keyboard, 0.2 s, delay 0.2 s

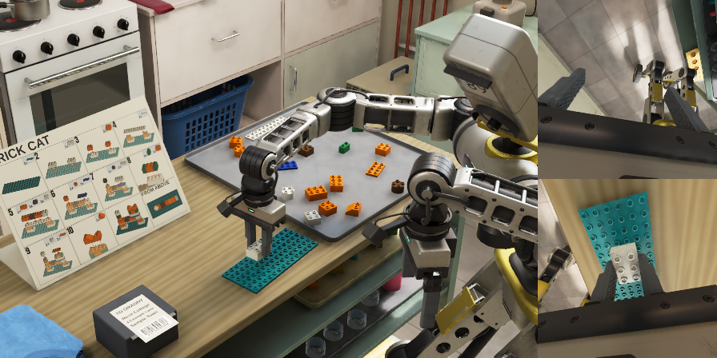R -21 1023 1392, 1 100 0, -78 0 63, 30. L 230 798 962, 0 100 0, -9 0 100, 110. Base. Camera 1081, 0 52 85, 100 0 0

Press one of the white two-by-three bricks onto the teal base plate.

R> a1 f7 s2 x30
